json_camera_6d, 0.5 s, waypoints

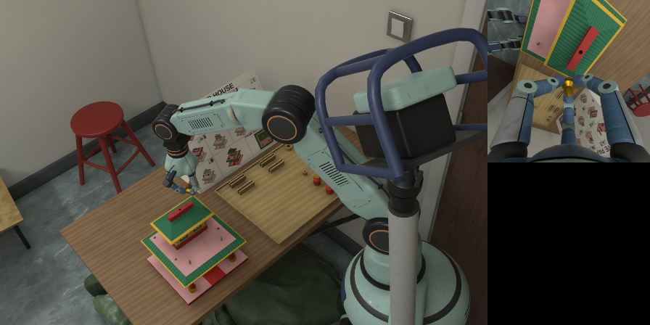R -161 76 1514, 11 71 69, -66 -47 59, 16, tips 0 -16 146, 14 8 146, -14 8 146. Base. Camera 1376, -10 -71 -69
{"arm": {"position": [-0.161, 0.076, 1.514], "rotation": [-0.747, 0.522, -0.412, -0.656, -0.472, 0.589], "gripper": 0.016, "thumb": [0.000, -0.016, 0.146], "index": [0.014, 0.008, 0.146], "middle": [-0.014, 0.008, 0.146]}, "base": [0.000, 0.000, 0.000]}

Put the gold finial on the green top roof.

{"arm": {"position": [-0.195, 0.109, 1.503], "rotation": [-0.747, 0.518, -0.417, -0.656, -0.472, 0.589], "gripper": 0.001, "thumb": [0.000, -0.001, 0.138], "index": [-0.005, -0.002, 0.134], "middle": [0.006, -0.004, 0.134]}, "base": [0.000, 0.000, 0.000]}
